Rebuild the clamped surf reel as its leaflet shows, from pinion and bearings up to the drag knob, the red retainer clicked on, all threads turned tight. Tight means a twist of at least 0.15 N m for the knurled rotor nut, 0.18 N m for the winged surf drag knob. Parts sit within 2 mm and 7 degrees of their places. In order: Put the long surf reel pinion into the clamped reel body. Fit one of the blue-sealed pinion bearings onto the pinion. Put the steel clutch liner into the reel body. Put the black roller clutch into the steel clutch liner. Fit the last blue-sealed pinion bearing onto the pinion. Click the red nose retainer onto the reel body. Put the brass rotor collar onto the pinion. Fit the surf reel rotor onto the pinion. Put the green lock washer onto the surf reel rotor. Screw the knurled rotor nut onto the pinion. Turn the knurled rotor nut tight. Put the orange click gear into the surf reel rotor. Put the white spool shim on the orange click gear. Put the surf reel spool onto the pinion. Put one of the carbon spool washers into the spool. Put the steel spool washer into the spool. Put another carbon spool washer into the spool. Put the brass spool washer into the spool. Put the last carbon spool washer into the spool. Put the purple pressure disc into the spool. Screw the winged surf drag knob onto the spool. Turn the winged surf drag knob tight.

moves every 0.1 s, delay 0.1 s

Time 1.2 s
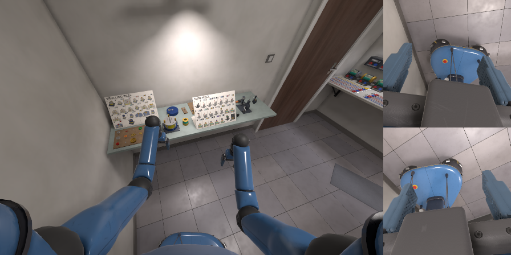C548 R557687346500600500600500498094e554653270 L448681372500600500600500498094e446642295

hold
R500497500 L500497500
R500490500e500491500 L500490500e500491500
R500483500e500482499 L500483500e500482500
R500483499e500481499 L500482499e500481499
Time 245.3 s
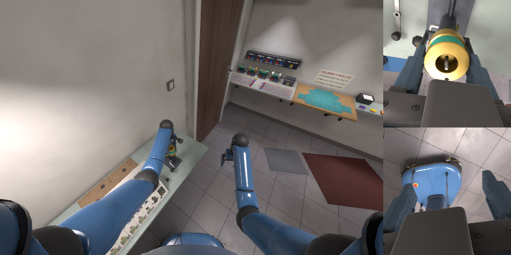C548 R557687346500600500600500498094e554653270 L463695380500600500559500581058e453637300

hold
hold
L500499500
hold
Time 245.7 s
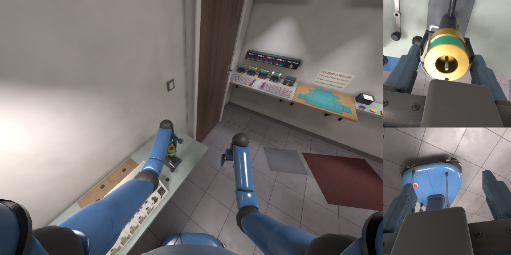C548 R557687346500600500600500498094e554653270 L463695379500600500559500581074e453637300

hold
hold
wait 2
L500495499
L500490499
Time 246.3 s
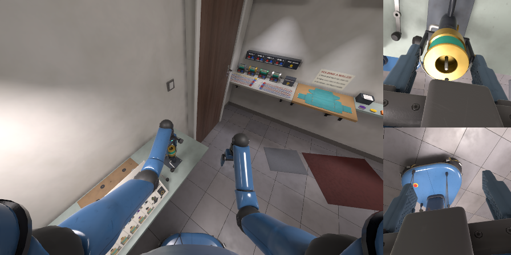C548 R557687346500600500600500498094e554653270 L463695379500600500559500581074e453637300

L500483500
L500478500
L500481500
L500487499
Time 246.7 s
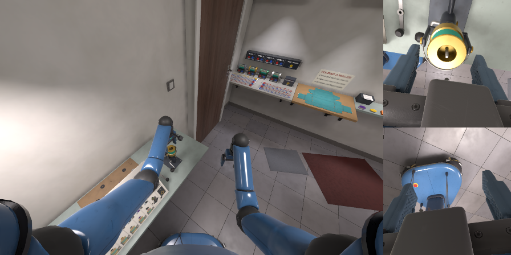C548 R557687346500600500600500498094e554653270 L463687379500600500559500581074e453637300

L500493500
L500498500
hold
hold
L496500500500502500462
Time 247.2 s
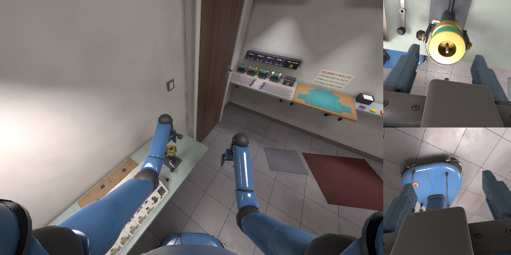C548 R557687346500600500600500498094e554653270 L463685379500600500559500581074e453636301

L490500500500505500500
L482501501500516500500
L475504502500528500500
L470507502500535500500
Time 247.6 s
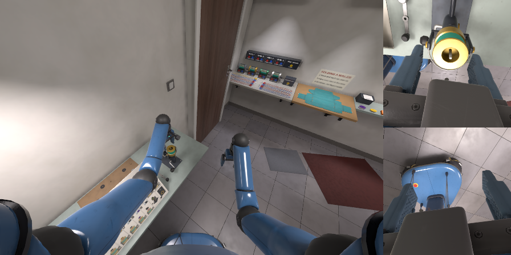C548 R557687346500600500600500498094e554653270 L458685380500600500568500573057e451636301

L469509502500539500500
L471511501500538500500
L476512501500532500500
L483509501500520500500
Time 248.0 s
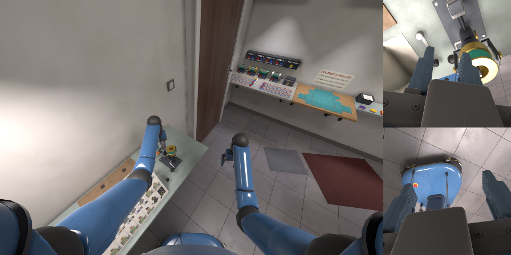C548 R557687346500600500600500498094e554653270 L445689381500600500597500525036e445637301

L490505501500508500500
L496503500
hold
hold
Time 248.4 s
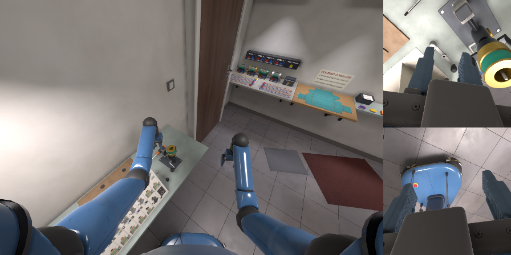C548 R557687346500600500600500498094e554653270 L440692381500600500600500507036e443636301

L500499500
hold
B498502500
B495507500
B491512500
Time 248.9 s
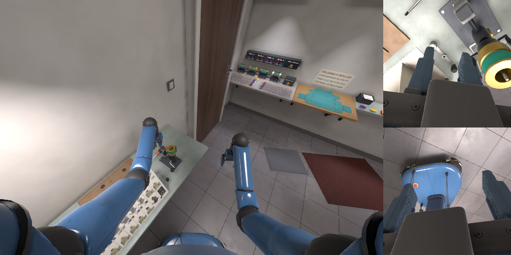C548 R557687346500600500600500498094e554653270 L440693381500600500600500507036e443636301

B488517500
B484522500
B481526500
B479529500
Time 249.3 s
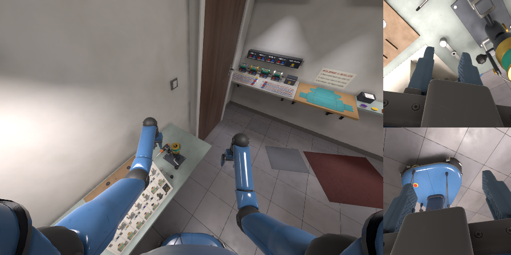C548 R557687346500600500600500498094e555653271 L440692381500600500600500507036e444636302

B477533501
B474536501
B473538500
B471540500
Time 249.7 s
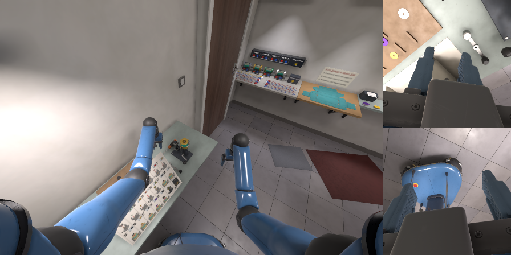C548 R557687346500600500600500498094e556653271 L440693381500600500600500507036e444636302

B470542500
B469543500
B469543500
B470543501
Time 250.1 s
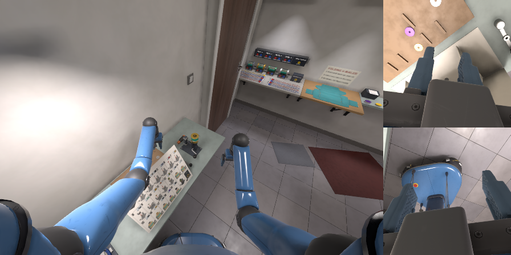C548 R557687346500600500600500498094e557653272 L440692381500600500600500507036e445636303

L500500500500501500500 B470542501
B471541500
B472539500
L501499500 B474537501
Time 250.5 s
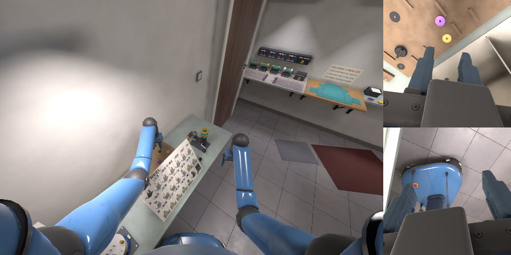C548 R558687346500600500600500498094e557653272 L440693381500600500600500506036e445636303

B476533501
B478530500
B481526500
B484523500
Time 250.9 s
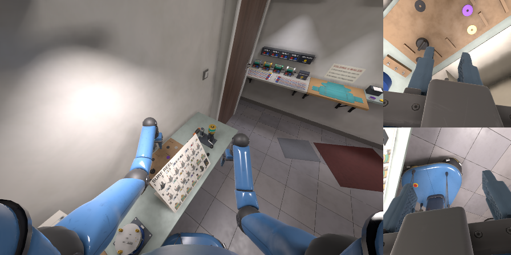C548 R558686346500600500600500498094e556653272 L440692381500600500600500506036e445636303

B487518500
B490514500
B494509500
hold
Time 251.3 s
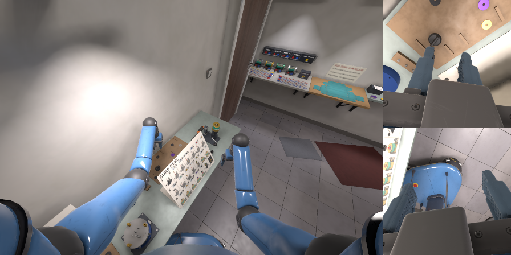C548 R558686346500600500600500498094e555653271 L440692381500600500600500506036e444636302

hold
hold
hold
hold
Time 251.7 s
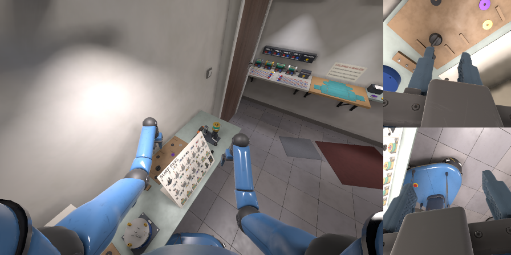C548 R557687346500600500600500498094e553653270 L440692381500600500600500506036e442636301

hold
L498504495
L498510491
L498519484
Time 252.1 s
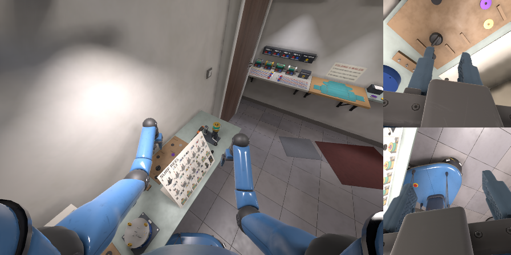C548 R558687346500600500600500498094e554653271 L440694380500600500600500506036e443637301

L497528477
L495538469
L493545463
L493547461
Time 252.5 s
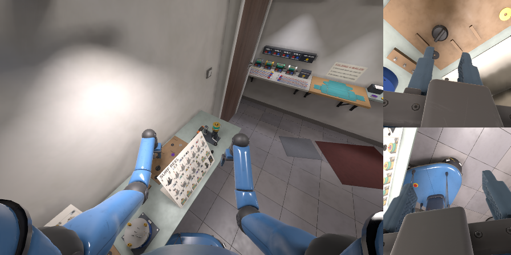C548 R557687346500600500600500498094e554653270 L438708368500600500600500506036e442644291

L493546462
L494540467
L496532473
L498521482500501500500
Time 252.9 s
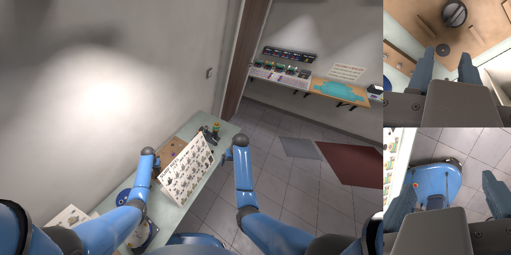C548 R557687346500600500600500498094e554653270 L435727353500600500600500506036e442652276

L498513490
L499506496
hold
hold
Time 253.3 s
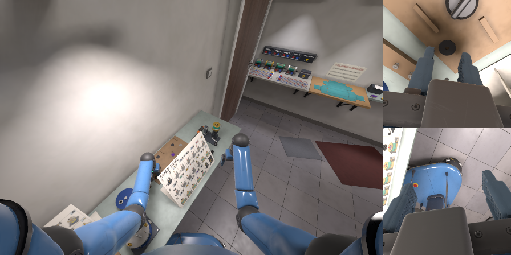C548 R557687346500600500600500498094e554653270 L434732349500600500600500505036e442653272

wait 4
L500503500
L500508500
L501514500
L501517500
